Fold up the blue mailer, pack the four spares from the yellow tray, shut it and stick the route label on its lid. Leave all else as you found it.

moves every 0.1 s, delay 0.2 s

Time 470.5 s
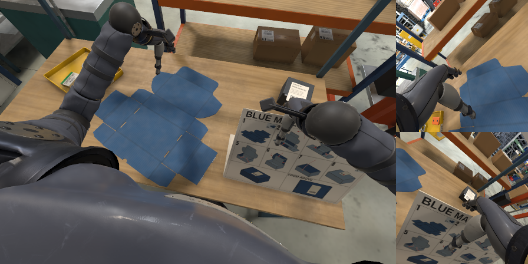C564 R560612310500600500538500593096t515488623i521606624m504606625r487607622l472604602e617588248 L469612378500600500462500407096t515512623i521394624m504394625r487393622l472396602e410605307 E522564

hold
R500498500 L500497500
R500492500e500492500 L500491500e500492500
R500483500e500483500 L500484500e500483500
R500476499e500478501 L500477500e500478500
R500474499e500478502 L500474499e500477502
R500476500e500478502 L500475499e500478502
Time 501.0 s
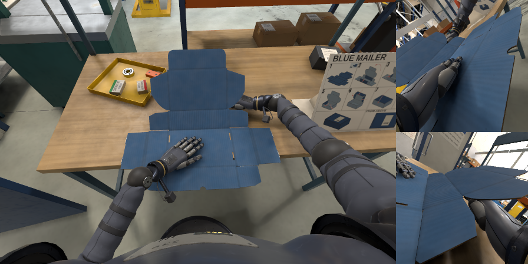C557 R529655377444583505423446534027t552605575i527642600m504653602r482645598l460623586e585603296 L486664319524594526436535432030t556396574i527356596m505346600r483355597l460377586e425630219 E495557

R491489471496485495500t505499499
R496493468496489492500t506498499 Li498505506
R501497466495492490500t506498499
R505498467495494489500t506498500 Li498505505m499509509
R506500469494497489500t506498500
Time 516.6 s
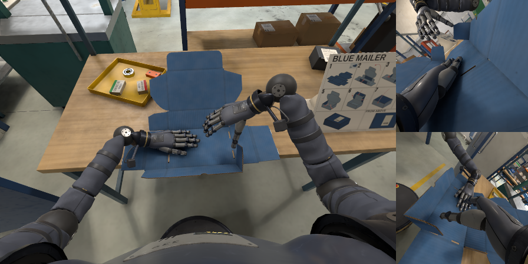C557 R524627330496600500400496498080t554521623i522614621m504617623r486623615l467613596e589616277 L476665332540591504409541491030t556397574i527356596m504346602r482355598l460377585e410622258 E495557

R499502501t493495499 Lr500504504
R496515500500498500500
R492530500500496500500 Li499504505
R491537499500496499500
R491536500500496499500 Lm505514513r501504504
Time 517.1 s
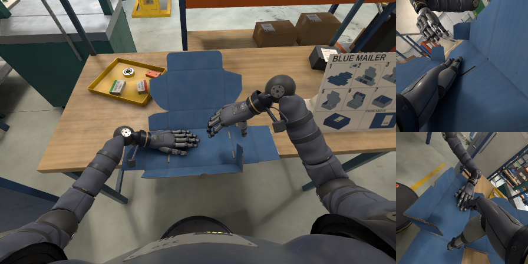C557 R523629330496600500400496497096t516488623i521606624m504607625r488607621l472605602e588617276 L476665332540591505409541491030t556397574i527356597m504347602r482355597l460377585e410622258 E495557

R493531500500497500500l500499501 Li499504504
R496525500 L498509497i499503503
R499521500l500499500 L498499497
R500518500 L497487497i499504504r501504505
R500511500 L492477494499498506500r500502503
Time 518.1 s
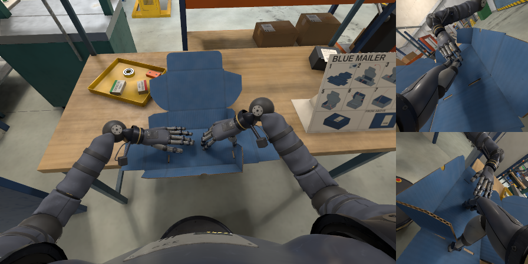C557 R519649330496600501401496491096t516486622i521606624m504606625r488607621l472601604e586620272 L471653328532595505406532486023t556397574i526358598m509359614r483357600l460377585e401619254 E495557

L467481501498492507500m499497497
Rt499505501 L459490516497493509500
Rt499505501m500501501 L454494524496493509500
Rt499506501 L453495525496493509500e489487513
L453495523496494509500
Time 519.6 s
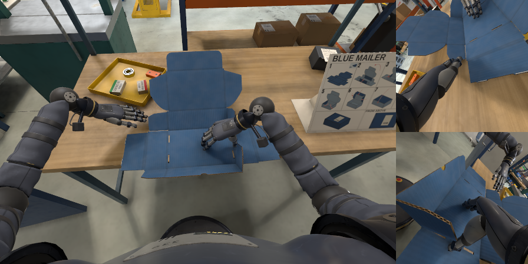C557 R519649330497600501401497490096t516487622i521606624m504607625r488607621l472601604e586620272 L421649351497600498408497461030t556396574i527357597m504347602r482355597l460377585e389604269 E495557

Rt496506501m499502501 L519500475500515499500i504497497m504498498
L512498468500514499500i502499498m510493493
Rt495506501m499503501 L508497470500512500500i500501501m509494494
L508497472500508498500m507497496
L511498474500503496500i500501501m505497496
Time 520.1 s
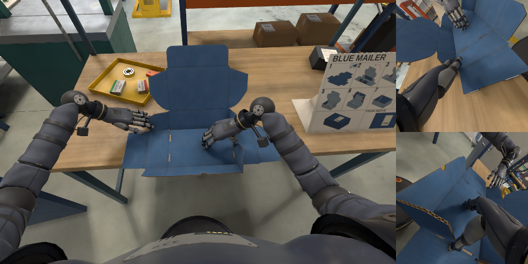C557 R520649330496600501401496491096t516487622i521606624m504605625r488607621l472601604e586620272 L429650345502600501402502480029t556396574i527356596m501348604r482355597l460377585e390606267 E495557

Rm499503501 L515500476500500495500i499501502m507497496
L519500480500499495500i498501502m508496495
L523501486501498494500
L526502491501496494500m502500499
Rm500504500 L528503495500495495500
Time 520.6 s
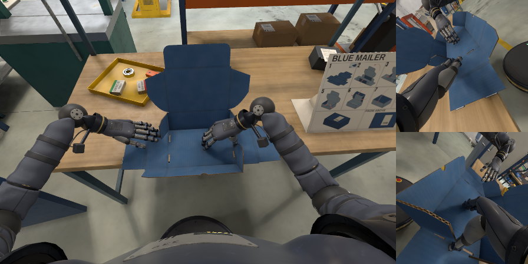C557 R520649330496600501401496491096t515487622i521606624m504605626r488607621l472601604e586620272 L436648331508600501401508485031t556396574i527356596m507345600r482355597l460377585e386608256 E495557

L527503498500494496500m500501500
L518502500m496501502
L507501502m495501502
Rm499504499 L501501502500500500500m496501502
Rm499505499
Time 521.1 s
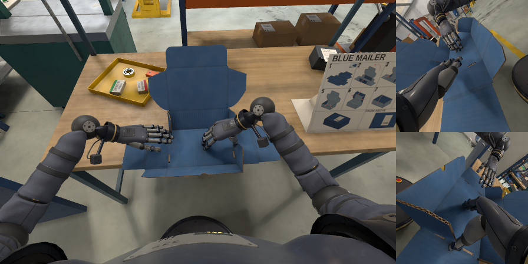C557 R520649330496600501400496491096t515488622i521606624m504605626r488607621l472602604e586620272 L450649327516599504404516477030t556396574i527356597m508346600r482356598l460377585e390612251 E495557

hold
L507502504500498500500
L519502506500495500500r501499499
L527501509499493501500
L528500512499492502500
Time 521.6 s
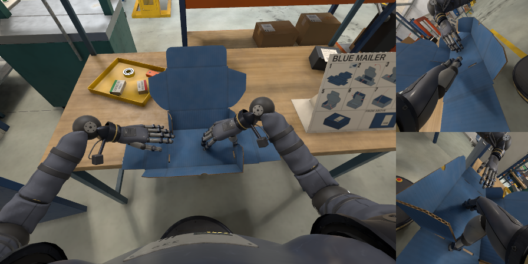C557 R520649330497600501400497491096t515487622i521606624m504607625r488607621l472602604e586620272 L451649327516599504404516475030t556396574i527356597m504347602r482355598l460377585e390613251 E495557

Rm500501501 L519490505500493501500
L506474492500495500500
L495465480501496498500
Rm500500501 L492466473501496496500r499500500e482492474
L489478464502495494500e481492458
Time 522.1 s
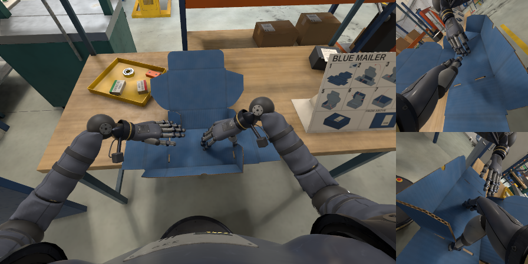C557 R519649330497600501400497491096t515488622i521606624m504608625r488607621l472602603e586620272 L462644328514599506408515464030t556396574i527356597m504347602r483355597l460377585e394615252 E495557

Rm500500501l500502499 L486493456503494493500e480488438
Rm500499501 L484504452504494492500e480479428
L485509453504494492500e480468430
L485511455503495493500e486465434
Rm500498501 L486513455502496494500e496465436
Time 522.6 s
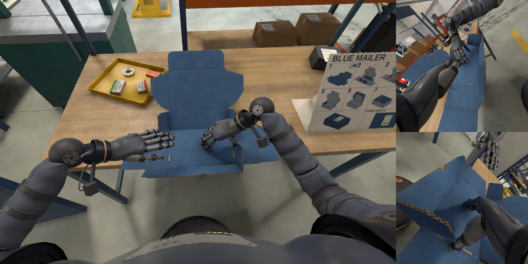C557 R520649330497600501400497491096t515487622i521606624m504608625r488607621l472604603e586620272 L456634307524596514415528456030t556396574i527356597m504347602r482355597l460377585e383608226 E495557

L486515453502496496500e505465438
L486517452501497498500e513467441
Rt496506500 L489521454499497500500e519473449
Rm501497501 L493528462497496503500e519481463
L498533474495495506500
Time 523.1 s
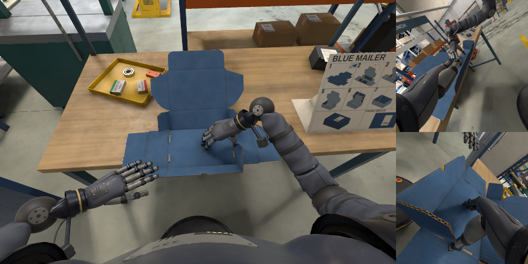C557 R520649330497600501400497491096t515487622i521606624m504608625r488607621l472604602e586620272 L448640282532592521422539451030t556396574i527356597m504347602r482355597l460377585e382590191 E495557

Rt494506501 L502532494493495508500
L502525513493496508500
Rt495506501m501496502 L499511526495498506500
Rm501496502 L496500531496500504500
L495495532497503503500e493522530
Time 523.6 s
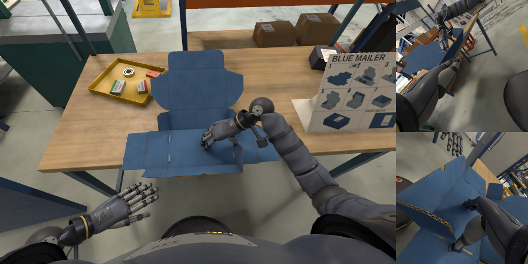C557 R519649330497600501400497491096t515486622i521606624m504608625r488607621l472604602e586620272 L446655272521596516423526442030t556396574i527356597m504347602r482355597l460377585e389590184 E495557

L495493533498505502500l500499499e490518534
Rm501495501 L495492533498508502500e486514539
L495492533499511502500l500500499
L498493533499514502500l500501501
L501493533499516502500
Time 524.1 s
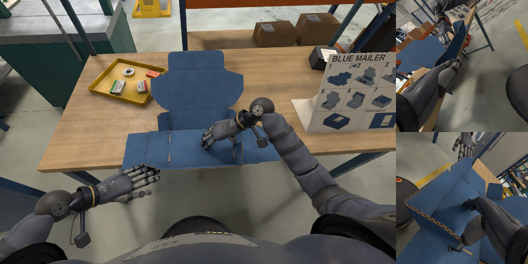C557 R519649330497600501400497491096t515487622i521606624m504608625r488607621l472604602e586620272 L444653288516598510418519446030t556396574i527356597m504347602r484355598l460376585e385601201 E495557

Rm500494502 L503494531499518502500
L505494531499518502500
L510495531499518502500m498497497
Rm501494502 L516495529499517503500
L522496524498515504500m498497496
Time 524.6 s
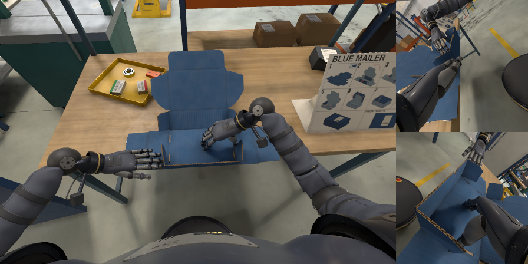C557 R520649330497600501400497491096t515486622i521606624m504607625r488607621l472604602e586620272 L444650304514599504404514474029t556396574i527356597m506349605r482355597l460377585e381606228 E495557

L526497515497511504500m499499499
Rm501493502 L527499501495505503500m500501500
L525500488493500503500m501501501
Rm500493502 L519499479492498504500i500499499
L512498479493497503500i501499499
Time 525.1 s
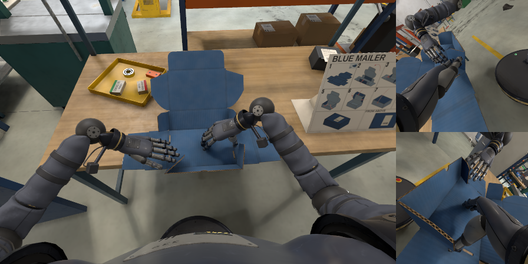C557 R519649330496600501400497491096t515486622i521606624m504607625r488607621l472604602e586620272 L455648312508600496400508497030t556396574i526357597m503346601r482355597l460377586e388612250 E495557

L506500487495498502500i501499498
Rt496506501m500492502 L502501497498499501500i502499498
hold
Li501501500
Rm501492501 Li501501501
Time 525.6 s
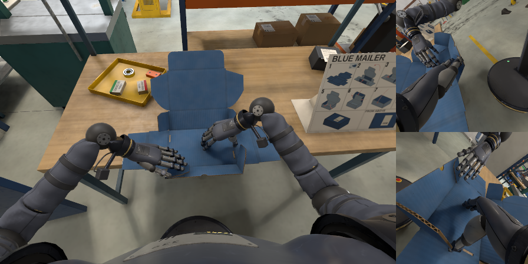C557 R519649330496600501400496491096t515486622i521606624m504607625r488607621l472604602e586620272 L461647304503599487400503493030t556396574i526356595m504347602r482355597l460377586e390613249 E495557

hold
L500501503i501501502
L500502503
Rt496507501
Rm501492502 L500501502i500502502
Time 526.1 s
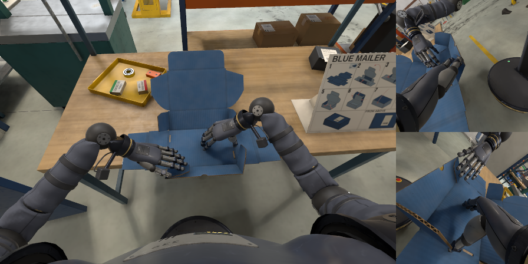C557 R519649330497600501400497491096t515486622i521606624m504607625r488607621l472604602e586620272 L461647304504599487400503493030t556396574i528356595m504347602r482355597l460377586e390613249 E495557

hold
Rm501491502 Li499502502
hold
Rt497506501 L499499505500500499500i499502502
L497491513502499496500e501501503
L495483521503499494500i500502502e501500506
L494481524503499493500i500501502
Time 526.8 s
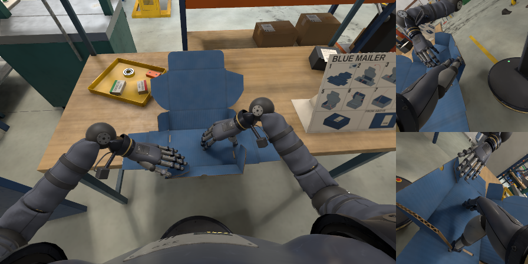C557 R519649330497600501400497491096t515486622i521606624m504607625r488607621l472604602e586620272 L461647305504599487400504493029t556396574i527357597m504347602r482355597l460377586e390613249 E495557

L494481525503498492500i500498499
L494481525503498492500i500498498
Rm500490503 L496484525501498492500
L503495527496498490500
L510504529492497487500
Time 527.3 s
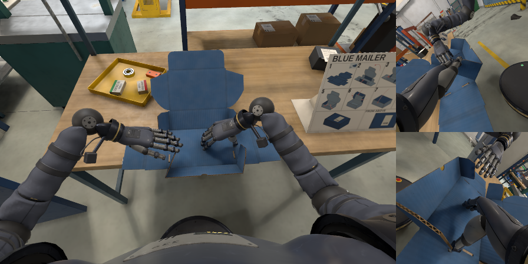C557 R519649330496600501400497491096t515486622i521606624m504607625r488607621l472604602e586620272 L458636316518598493402518490029t556396574i526357598m504347602r482355597l460377586e390612254 E495557

L512508530491497486500
L512508530490497486500
L512508529490497486500
L512509529491497486500
Rm500490501 L512509530491497486500
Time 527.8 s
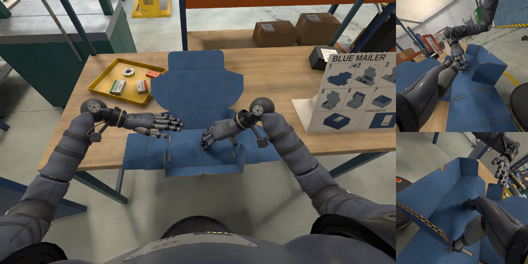C557 R519649330496600501401496491096t515486622i521606624m504607626r488607621l472604602e586620272 L463636331541589482409538482029t556396574i526357597m504347602r482355597l460377586e400615264 E495557

L512509530490498487500
L511509530490497487500
L510509523492497488500
Rm501490502 L507508504
L503506488498499499500
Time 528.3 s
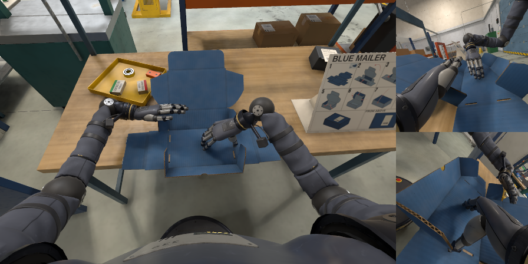C557 R519649330496600501401496490096t515486622i521606624m504607625r488607621l472604602e586620272 L471640345564571470423556469029t556396574i526357597m504347602r482355597l460377586e414614279 E495557

L500503481
L500500480500500500500
L502499480
L502498480
L501499480
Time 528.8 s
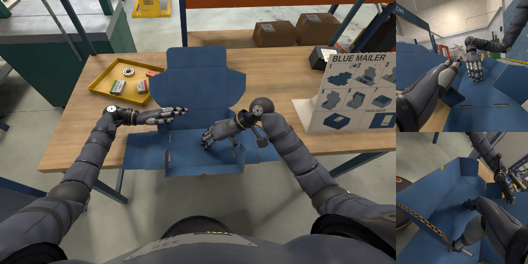C557 R519649330496600501401496491096t516486622i521606624m504607625r488607621l472604602e586620272 L473641340568566468427559466029t556396574i526357597m504347602r482355597l460377586e415617274 E495557

L501501480
L501503480l500499499
Rm500490502 L502505480
L501507481
L501509484l500501501
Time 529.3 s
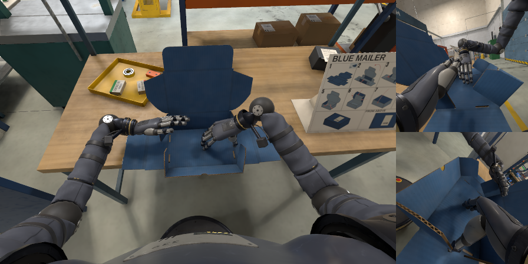C557 R519649330496600501401496491096t516486622i521606624m504607625r488607621l472604602e586620272 L473640329568566469427559466029t556396574i526357597m504347602r482355597l460377585e411622262 E495557

L501512489l500502501
L501513494
Ll500501500
L500509499l500499499
Ll499499499
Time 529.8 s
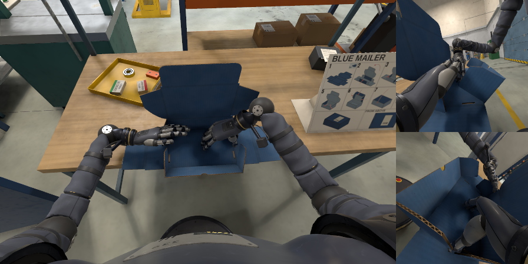C557 R519649330496600501401496491096t515486622i521606624m504607625r488607621l472604602e586620272 L473643321568566470427560467029t556396574i526357597m504347602r482355597l460377584e410624255 E495557

Rm501489502 Ll499499499
hold
L501508500l499501502
hold
Ll499502503
Ll500504505
Ll500505506
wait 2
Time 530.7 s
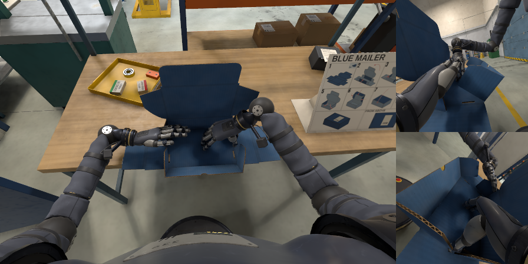C557 R519649330496600501401496491096t515486622i521606624m504607625r488607621l472604602e586620272 L473644321568568471426560468029t556396574i526357597m504347602r482355597l460376584e410624254 E495557

Rm502489502
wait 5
Ll499501501
hold
hold
Ll499501501
hold
Rm501488502 Ll499501501
Ll499501501
R502503501
R502492501
R501480501e499498505
R500472501t502499501m500503500
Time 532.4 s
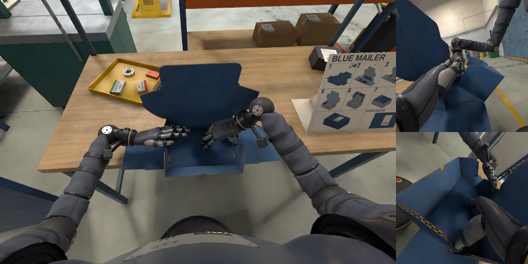C557 R519649330496600501401496491096t514488622i521606624m504604626r488607621l472604602e586620272 L473644321568568471426560468029t556396574i526357597m504347602r482355597l460377585e410624254 E495557

R512473500498502503500t503497500m499509498
R532476501496506508500t502497500m499510498
R545479499494506511500t501498500
R549479495494504511500
R546481488494501511500m500501500e523493478
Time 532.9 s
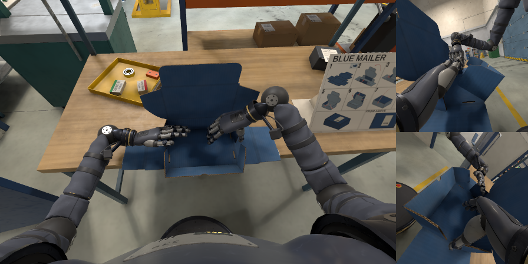C557 R526636329491600498401491495096t515489623i521606624m504603626r488607621l472604602e590618272 L474644321568568471427560469029t556396574i526357597m504347602r482355597l460377585e410624254 E495557

R541484481494497512500e519495476 Ll500501501
R535489476494493513500e517495478
R528493474495490513500e521490481
R525495473497489512500e529480480
R528496472498490511500e532475478
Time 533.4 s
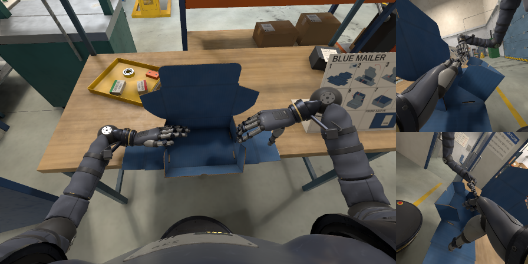C557 R548626321468594487406468495096t515488623i521606624m504606625r488607621l472604602e602614260 L473644321568568471427560468029t556396574i526357597m504347602r482355597l460377585e409624254 E495557

R523502470499498508500e528476466 Ll499501502
R510510468500509504500e516486449
R494516468501516501500
R480520470501518499500 Ll499501501
R471522472502518498500 Ll499501501
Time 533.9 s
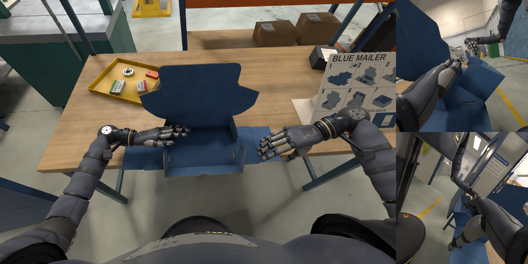C557 R559625304454587484413452491096t515488623i521606624m504606625r488607621l472604602e616604242 L473644321568568471427560468029t556396574i526357597m504347602r482355597l460376585e409624253 E495557

R465522473502517498500 Ll499502502
R461522474502517499500 Ll498501501
R459521475502517499500 Ll498502501
R459521475502516499500 Ll498501500
R458520476502515498500 Ll499501500
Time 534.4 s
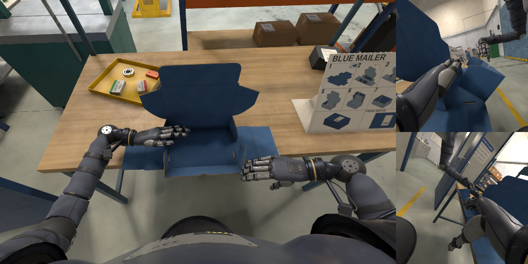C557 R544637289453588503413454518096t515488623i521606624m504606625r488607621l472604602e603607210 L473643321568568471427560469029t556396574i526357597m504347602r482355597l460378586e409624254 E495557

R457520477503515498500 Ll499500499
R457520478503515499500
R469514484502511499500e466487471 Ll499499498
R486506493e488493488 Ll499499497
Re499498498 Ll499499497
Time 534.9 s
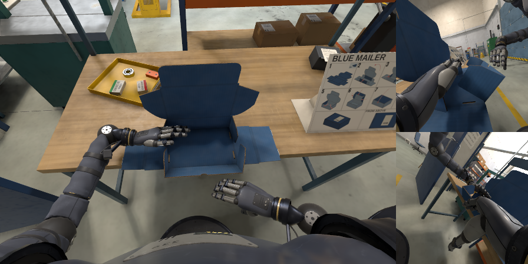C557 R521648277459589520421454541096t515488623i521606624m504606625r488607621l472604602e578603185 L473643321568568472426560469029t556396574i526357597m504347602r482355597l460379587e409624254 E495557

Ll499498496
Ri500499501 Ll499498495
Rt507504501i500503499m500501500 Ll499497494
Rt537526501i501509496m500509499r499503499l500501500 Ll498497494
Rt558557487i503525485m500523495r498512496l497504497 Ll498498495
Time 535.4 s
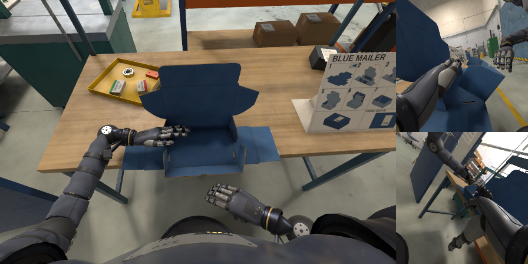C557 R518649275460589523422454544096t515488623i521606624m504606625r488607621l472604602e575601182 L473644321568568472426560469029t556396574i526357597m504347602r482355597l460377585e409624254 E495557

Rt551582467i505534476m500539483r496528485l494510493 Ll498498494
Rt511588453i505529477m500535479r496531480l490516486 Ll498498495
Rt483564462l491516485 Ll498498495
Rt477534479i501505494m500509491r498511490 Ll499500497
Rt487513492i500502497r499505495l497505494 Ll500502501
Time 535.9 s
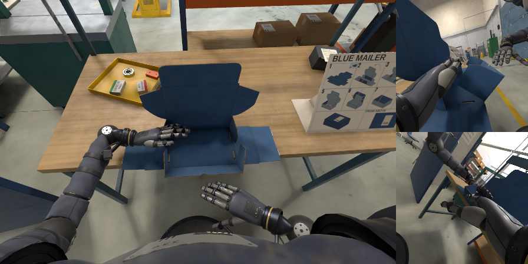C557 R518649275460589522422455544057t579569596i526638604m504644611r484633608l466613597e575601182 L473644321568568471427560468029t556396574i526357597m504347602r482355597l459373578e409624254 E495557

Rt494505497i500501499l498503496
R488506503500501500500t498501500i500503496l499503496e502504504 Ll500502504
R471516505500502501500t499500500e504511511 Ll499502505
R463520508500502501500i500501499e495518514 Ll499503505
R463518511500502500500i500502497e487521516 Ll499503505
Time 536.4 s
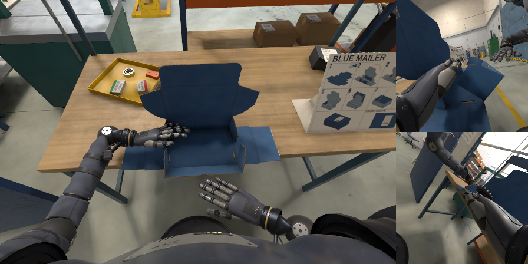C557 R516650275461589523423455544028t556604574i527642599m504653602r482645598l461621588e576602183 L473644321568567471427560468029t556396574i526357597m504347602r482355597l459373576e409624253 E495557

R473508517499502499500e490521519 Ll499503504
R488496524498501497500i500501499e498521523 Ll499503504
R498487526498500496500i501502497l500500499e501519525 Ll500503504
R501482523497500495500l499501498e499517523 Ll500503504
R501486515497500495500i500501499e498512517 L500509501499501499500l500502504
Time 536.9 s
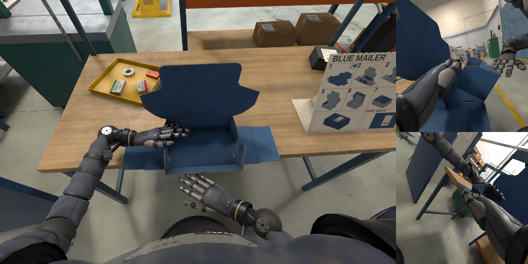C557 R501656283463590523423456547028t556604574i526641600m504653602r482645598l461622587e573613193 L473644321568567471427560468029t556396574i526357597m504347602r482355597l459375581e410624254 E495557

R501493507i500502497l498503495 L500513503506501500500l499502504
Rl497504494 L501515505510500500500l499503504
R500500502i500501499 L501516506512500500500l499503504
Ri500501499l497503494 L500517507512500500500
Rl497503494 L500517507511500500500l500502502
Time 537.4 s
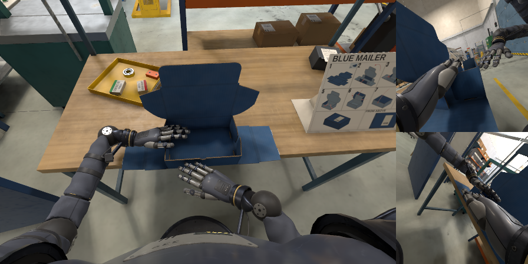C557 R502651289468593519421463548028t556604574i526641600m504653602r482645598l462620589e572618200 L473646323567571480426563476029t556396574i526357597m504347602r482355597l460377585e410624253 E495557

Ri500501498l498503493 L500515504506500499500
Rl500501498 L500513502501500499500t502501501l500501501
Rl501500499 Lt503502502l500500501
Ri500501499l501500501 Lt503502503
Ri500501499l501500501 Ll500500501
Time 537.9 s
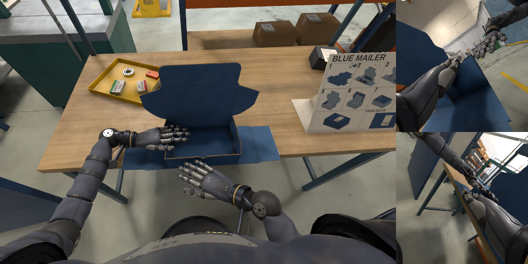C557 R501651289468593520421463548028t556604574i526641600m504653602r482645598l459623584e572618200 L473649326567574496426567490027t553394572i526357597m504347602r482355597l460379587e412625253 E495557

Lt501502504l500503503
Ri500502497 Lt501503504l500501501
R499500502i500501498 Lt502503504
Lt498502504l499498497
Ri500501499
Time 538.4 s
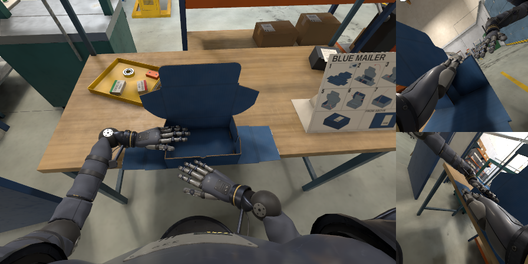C557 R501651289468593520421463548028t556604574i526641600m504653602r482645598l460623585e572618200 L473649326567574496426567491028t557395573i526357597m504347602r482355597l461380589e412625253 E495557

Ri500501499 Lt501503504l499498497
Lt502503504
R503500499i500502498 Lt501503504l499498497
R515500489i500503496 Lt502503504l499499497
R529500483 L500512499497500500500l499499496
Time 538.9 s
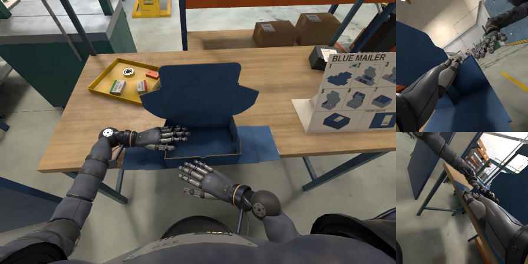C557 R501651289468593520421463548028t556604574i526641600m504653602r482645598l460623585e572618200 L473649326567574496426567490028t554395574i526357597m504347602r482355597l461379587e412625253 E495557

R543500492499498499500i500501499e546477496
R551498505498497498500i500500499 L501512500t502503504
R553498511498497497500
R553498511498497497500i501501498e548472516 Lt502504505l500500499
R553498511499497497500e541470513 Lt502504504
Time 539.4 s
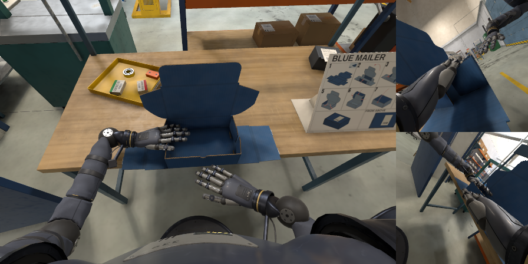C557 R519650285469593518419464547029t556604574i526642599m504653602r482645598l460623585e591608198 L473649326567574495426566489028t555395574i526357597m504347602r482355597l460377583e412625253 E495557

R553498511499497497500e535471511 Lt502504505l500500501
R553498511498497497500e527474509 Lt502504505
R552497512498497497500e519480508 Lt501504505
R550498518498497497500 Lt502504505
R545500525498495496500 Lt502504505l500501502
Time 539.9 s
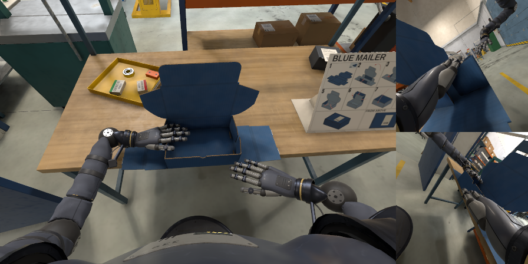C557 R548648289473595514415469543029t556604574i527643597m504653602r482645598l460623585e613593204 L473649326567574494426566489029t556396574i526357597m504347602r482355597l460376582e412625253 E495557

R533503538498493495500 Lt501503505
R521505549497492494500 Lt501503505l500501502
R512505552497492494500 Lt502504504l500501502
R505505549498492494500 Ll500501502
R492504539499493495500 Lt502504505l500501502
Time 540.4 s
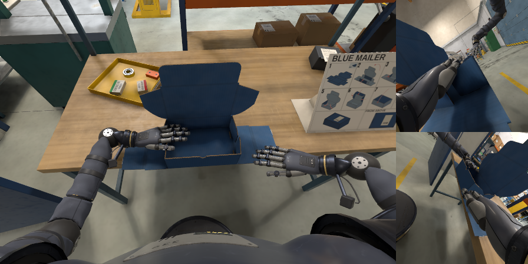C557 R570649305479597508409477534029t556604574i527643597m504653602r482645598l460623585e622590223 L473649326567574494426566489029t555396575i526357597m504347602r482355597l460377584e411625253 E495557

R479502529499494496500
R470500518499496496500 Lt504504504
R466499510500498496500
R464498505500500497500 Ll499500500
R465497504499502497500 Lt502503504
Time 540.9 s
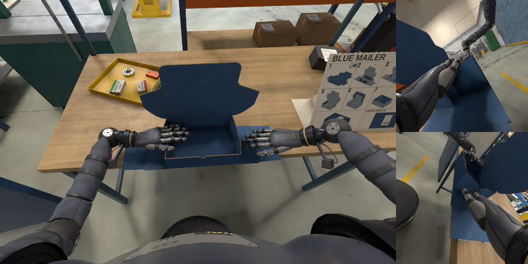C557 R564650323487599502404487523029t556604574i527643597m504653602r482645598l460623585e622595247 L473649326567574495426566489029t556396575i526357597m504347602r482355597l460377586e411625253 E495557

R467497506499508496500 Lt502503504l499500500
R471496508499515496500r500501499 Ll499500500
R475495509498518496500i500501499 Lt502503504
R478494509498519495500t502500500r499501498
R481494509498520495500m496500501 Lt503504504l500501501
